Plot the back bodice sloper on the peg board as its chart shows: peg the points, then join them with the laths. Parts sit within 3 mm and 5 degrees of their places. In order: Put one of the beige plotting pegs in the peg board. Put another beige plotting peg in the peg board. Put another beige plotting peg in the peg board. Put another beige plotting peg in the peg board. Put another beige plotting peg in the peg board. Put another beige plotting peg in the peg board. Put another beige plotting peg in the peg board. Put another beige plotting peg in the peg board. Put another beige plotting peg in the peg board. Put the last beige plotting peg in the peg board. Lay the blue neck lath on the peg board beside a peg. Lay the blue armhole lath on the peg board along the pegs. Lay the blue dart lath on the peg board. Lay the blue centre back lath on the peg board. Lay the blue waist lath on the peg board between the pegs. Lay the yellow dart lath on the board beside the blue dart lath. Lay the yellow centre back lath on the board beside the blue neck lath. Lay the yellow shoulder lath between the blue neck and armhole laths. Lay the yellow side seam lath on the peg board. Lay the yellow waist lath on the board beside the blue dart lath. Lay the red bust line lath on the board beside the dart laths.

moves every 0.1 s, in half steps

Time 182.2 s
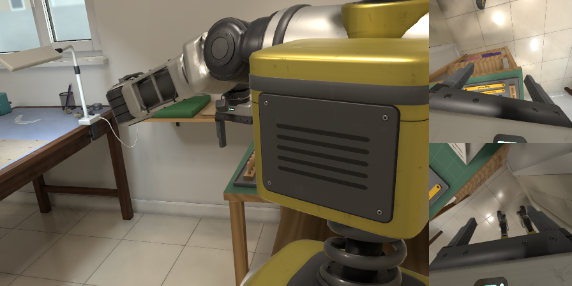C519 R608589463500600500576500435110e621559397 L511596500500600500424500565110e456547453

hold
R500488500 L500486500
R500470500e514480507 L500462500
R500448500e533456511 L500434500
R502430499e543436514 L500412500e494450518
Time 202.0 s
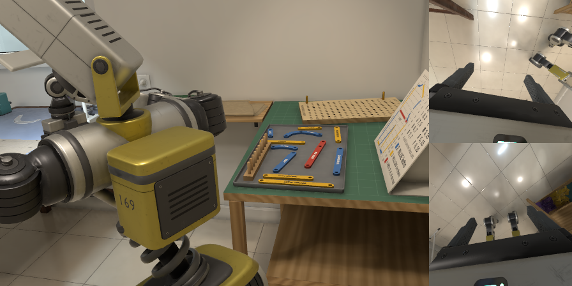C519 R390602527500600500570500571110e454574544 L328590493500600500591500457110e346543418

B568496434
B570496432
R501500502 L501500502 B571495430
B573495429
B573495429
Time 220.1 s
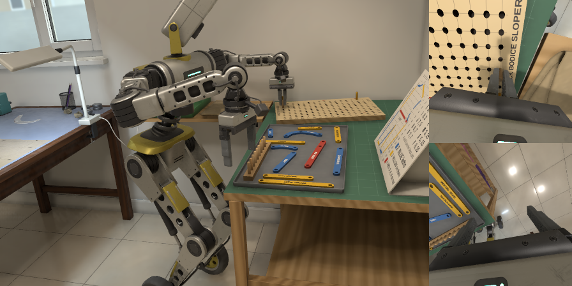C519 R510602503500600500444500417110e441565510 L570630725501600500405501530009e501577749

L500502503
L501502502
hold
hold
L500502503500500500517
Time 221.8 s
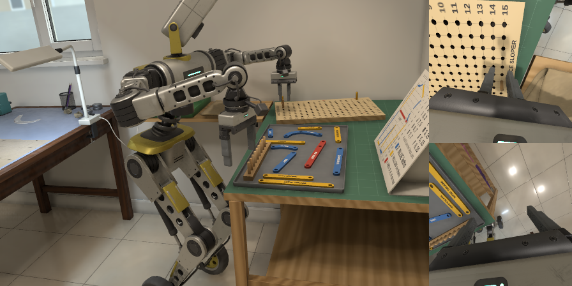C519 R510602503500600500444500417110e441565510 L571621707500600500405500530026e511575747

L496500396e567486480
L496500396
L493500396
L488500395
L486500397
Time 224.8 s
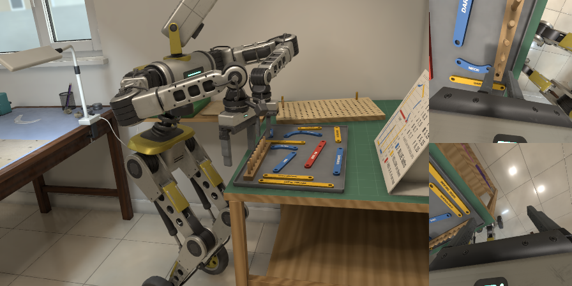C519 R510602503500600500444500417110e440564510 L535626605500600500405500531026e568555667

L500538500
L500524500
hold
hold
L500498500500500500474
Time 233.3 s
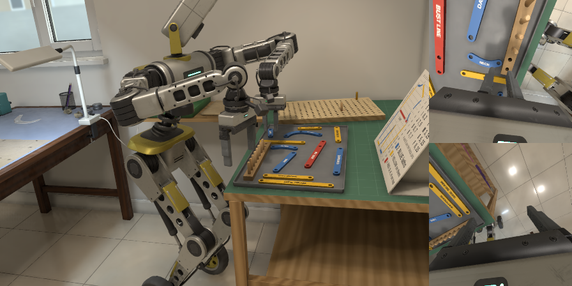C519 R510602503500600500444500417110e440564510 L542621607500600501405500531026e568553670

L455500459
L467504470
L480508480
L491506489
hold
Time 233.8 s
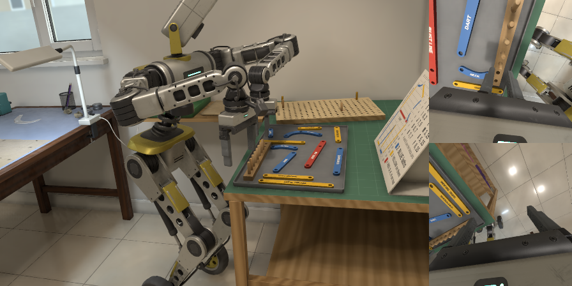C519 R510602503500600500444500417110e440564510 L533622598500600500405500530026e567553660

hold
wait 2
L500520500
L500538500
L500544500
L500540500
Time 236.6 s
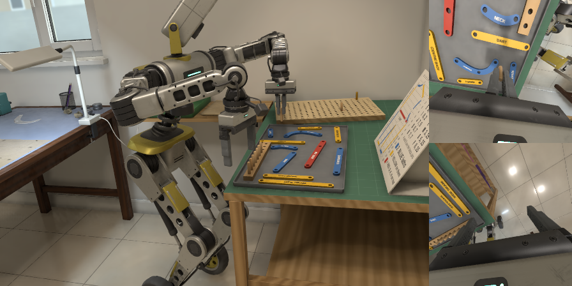C519 R510602503500600500444500417110e440564510 L557614636500600499405500531009e562555706

L559500589
L559500589
L559500589
L559500589
L559500589
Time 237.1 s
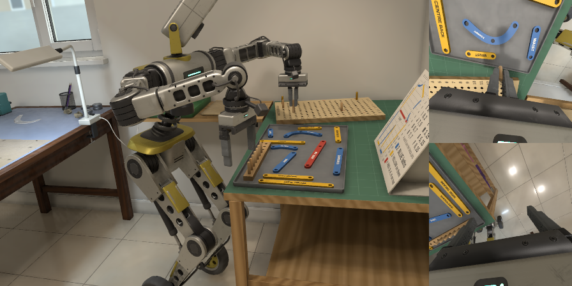C519 R510602503500600500444500417110e440564510 L573614661500600499405500531009e548562727

L557500590
L557500590
L559500589
L559500589
L558502587
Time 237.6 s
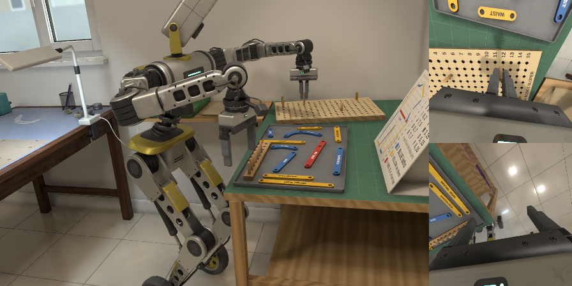C519 R510602503500600500444500417110e440564510 L589614686500600499405500531009e538565736

L558500587
L559500589
L559500589
L559500589
L559500589
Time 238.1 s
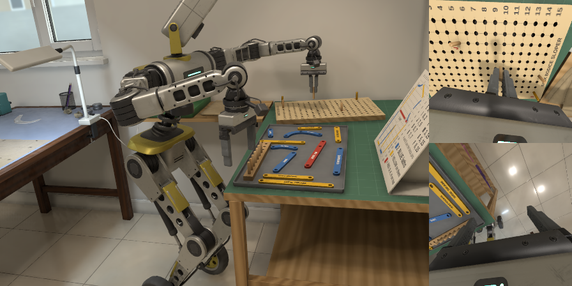C519 R510602503500600500444500417110e440564510 L605614711499600499405500530009e537565737

L558500587
L559500586
L557500583
L552504574
L546510564
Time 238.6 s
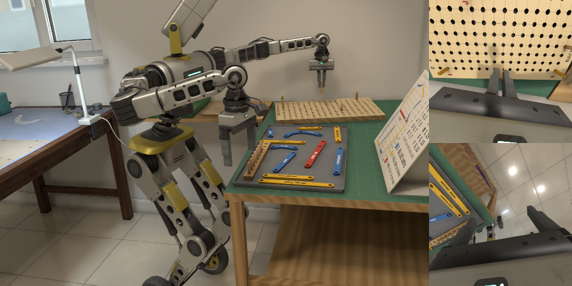C519 R510602503500600500444500417110e440564510 L619614734499600499405500530009e546564729

L534524544
L522538526
L512540511
L504532502
L502516499
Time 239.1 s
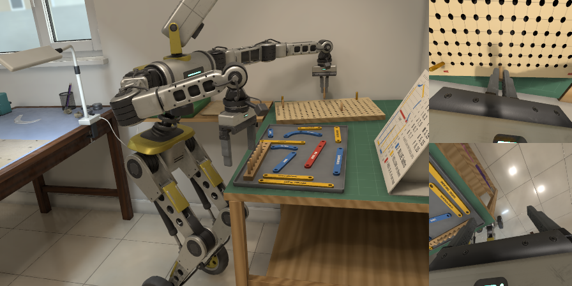C519 R510602503500600500444500417110e440564510 L623623739500600500405500531009e553565722

hold
hold
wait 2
L500510497
L500518497
L502522499
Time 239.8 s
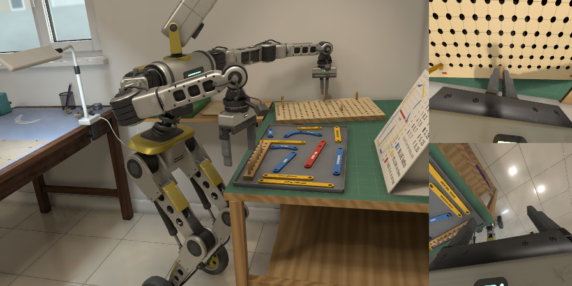C519 R510602503500600500444500417110e440564510 L623625739500600500405500531009e553566722

L500520500
L500522500
L500524500
L500516500
hold
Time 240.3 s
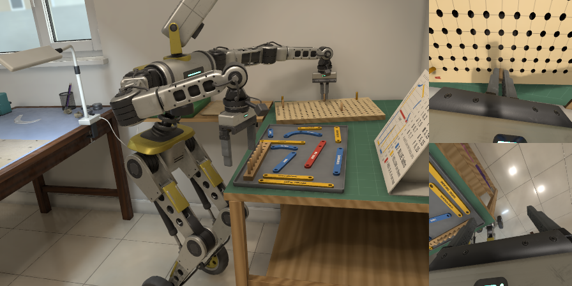C519 R510602503500600500444500417110e440564510 L623631739500600500405500530009e554568721

hold
L500500500500500500517
hold
hold
hold
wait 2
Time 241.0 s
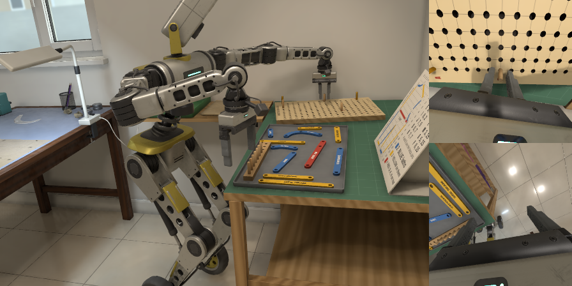C519 R510602503500600500444500417110e440564510 L623631739500600500405500531026e554568721

L500476500
L496454495
L485456476
L471470456
L461480438
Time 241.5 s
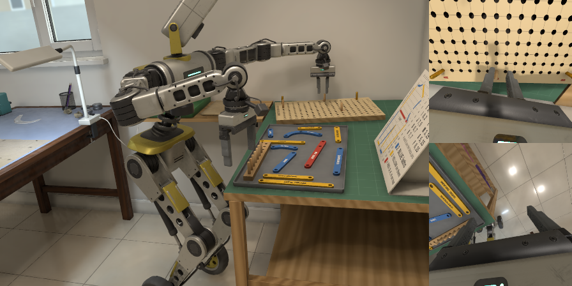C519 R510602503500600500444500417110e440564510 L619622732500600500405500530026e548565728

L450490422
L443498410
L440500407
L439502405
L440502404
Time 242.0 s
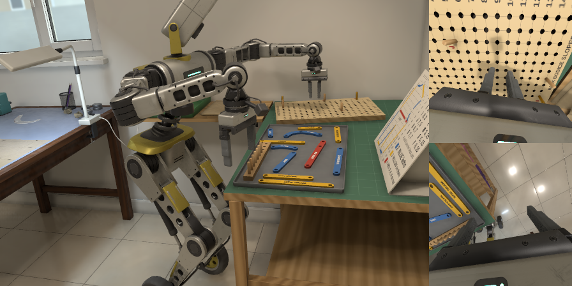C519 R510602503500600500444500417110e440564510 L603621708501600500405501531026e537565737

L441502405
L441502405
L439500405
L440500404
L440502404
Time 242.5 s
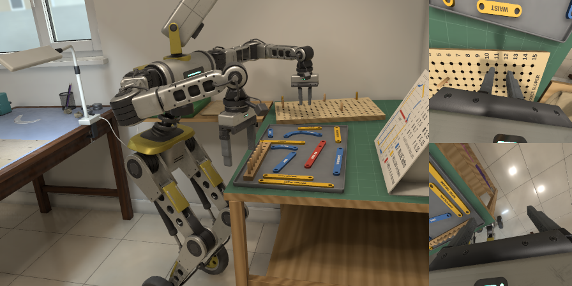C519 R510602503500600500444500417110e440564510 L587621682501600500405501530026e538565736

L441502405
L440500407
L440500407
L440500407
L440500407
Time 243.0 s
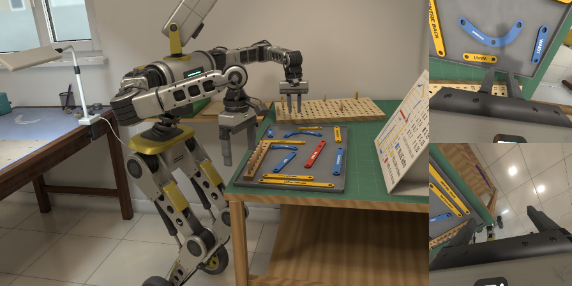C519 R510602503500600500444500417110e440564510 L571621656500600500405500531026e549566726

L440500407
L441500405
L440500407
L440500407
L440500407
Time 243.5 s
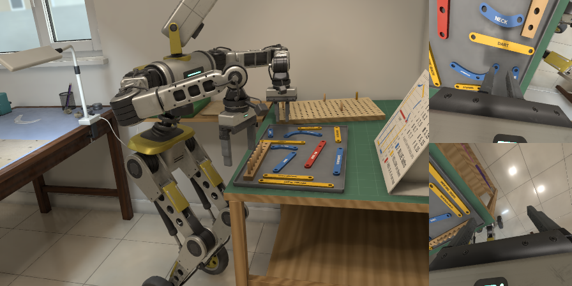C519 R510602503500600500444500417110e440564510 L555621630500600500405500531026e564569704

L441500408
L441500408
L441502408
L444500411
L449500420
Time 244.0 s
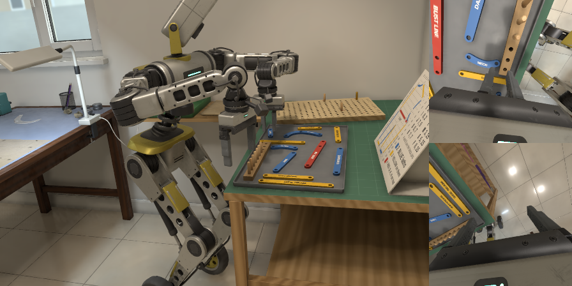C519 R510602503500600500444500417110e440564510 L539621605500600500405500530026e569571673

L456500429
L463500440
L470500452
L479504468
L486506480
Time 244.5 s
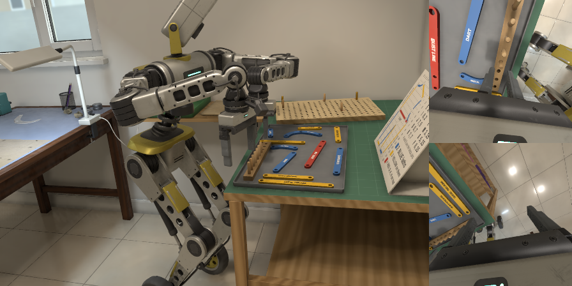C519 R510602503500600500444500417110e440564510 L531621591500600500405500530026e566572655

L495506491
hold
hold
hold
hold
L500520500
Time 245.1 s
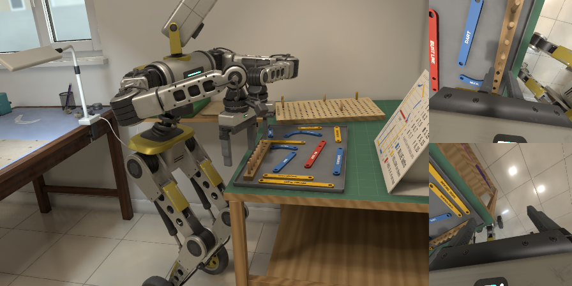C519 R510602503500600500444500417110e440564510 L531622591500600500405500530026e566573654

L500538500
L501544502
L501540502
L500524500
hold
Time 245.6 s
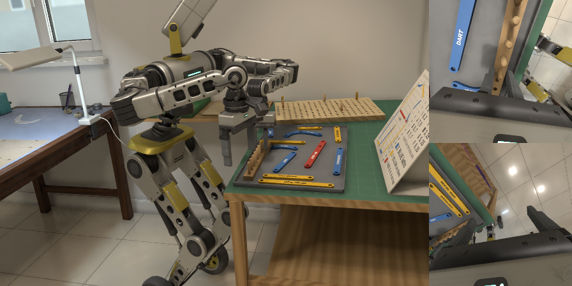C519 R510602503500600500444500417110e440564510 L531631591500600500405500530026e565577654

hold
L500500500500500500474
hold
hold
hold
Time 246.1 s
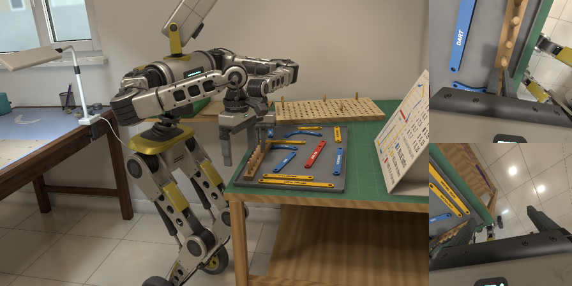C519 R510602503500600500444500417110e440564510 L531631591500600500405500530009e565577654

hold
hold
L500476500
L501448502
L510426512
L523420528
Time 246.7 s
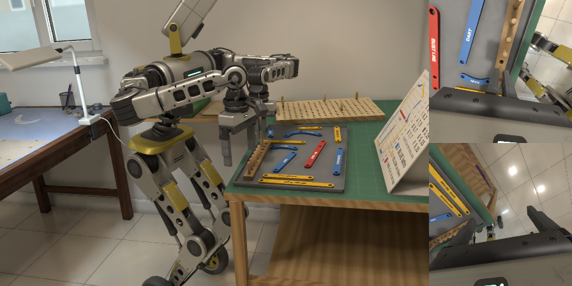C519 R510602503500600500444500417110e440564510 L532619593500600499405500530009e566573655

L544444552
L562474571
L571492581
L572500583
L569502583
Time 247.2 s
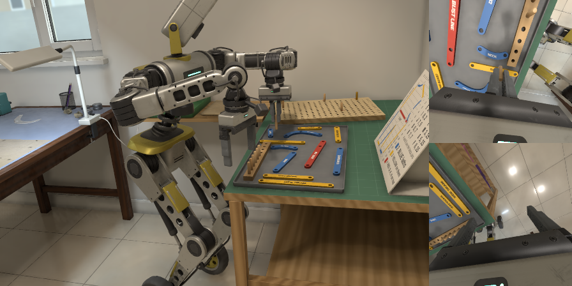C519 R510602503500600500444500417110e440564510 L550614613500600499405500530009e569569679

L569500583
L572500583
L572500583
L571500581
L571500581
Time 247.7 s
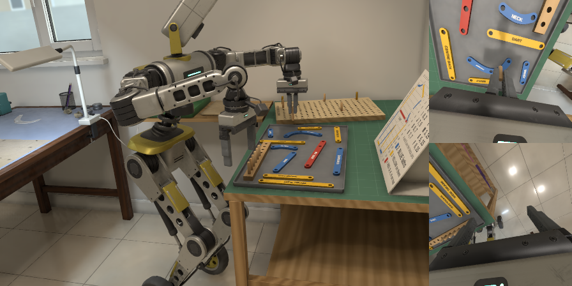C519 R510602503500600500444500417110e440564510 L569614636500600499405500531009e563568706

L572500583
L571500584
L569500583
L571500581
L571500581
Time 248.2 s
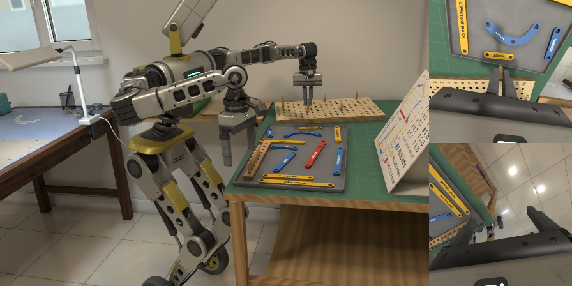C519 R510602503500600500444500417110e440564510 L588614659500600499405500530009e554567721

L572500583
L572500583
L571500581
L570502580
L568502578
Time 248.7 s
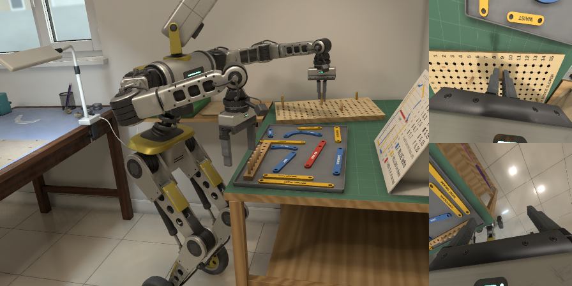C519 R510602503500600500444500417110e440564510 L607614682500600499405500530009e550567725

L563502572e506494495
L554508561
L539524543502500499500
L523540525
L512540511
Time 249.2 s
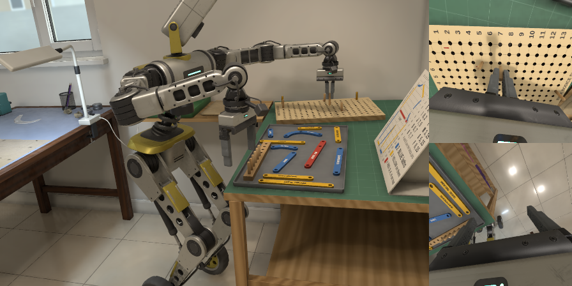C519 R510602503500600500444500417110e440564510 L618620695500600500405500530009e552567723

L503532503
L499518498
hold
L500500500
hold
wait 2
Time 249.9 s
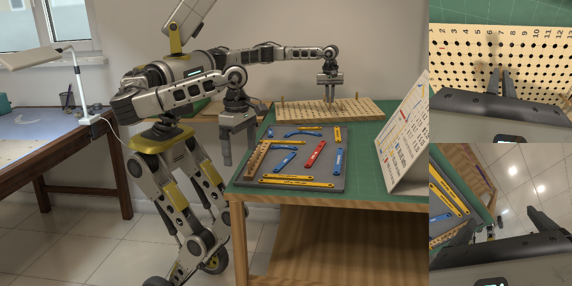C519 R510602503500600500444500417110e440564510 L618623695500600500405500530009e552568723

L500510500
L500518500
L499522498
L500520497
L502522499
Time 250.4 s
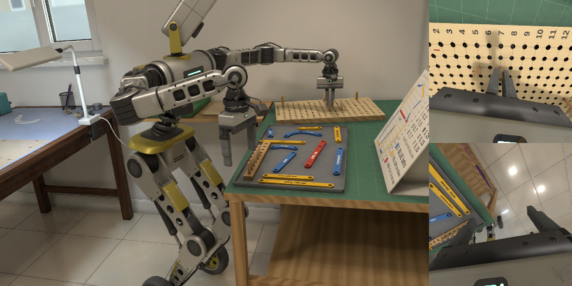C519 R510602503500600500444500417110e440564510 L618628695500600500405500530009e552569723

L500524500
L500516500
L500504500
hold
hold
L500502500500500500517
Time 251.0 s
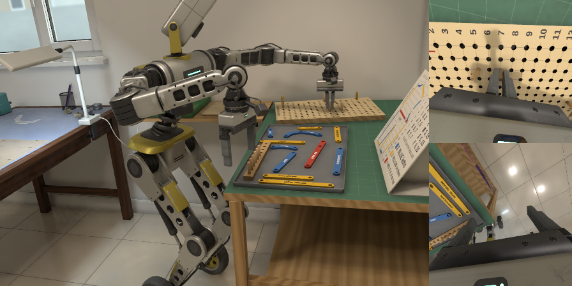C519 R510602503500600500444500417110e440564510 L618631695500600500405500530009e552569723

hold
hold
hold
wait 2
L500476500
L497454497
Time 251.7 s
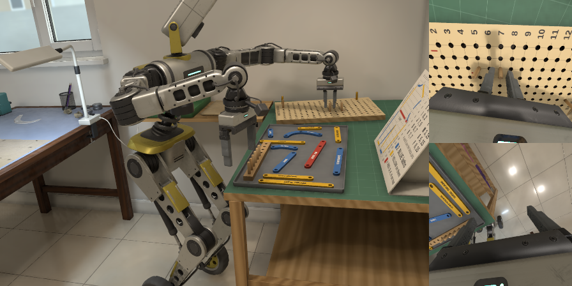C519 R510602503500600500444500417110e440564510 L618629695500600500405500530026e552569723

L478452474
L456464448
L442480431
L436494421
L433500418
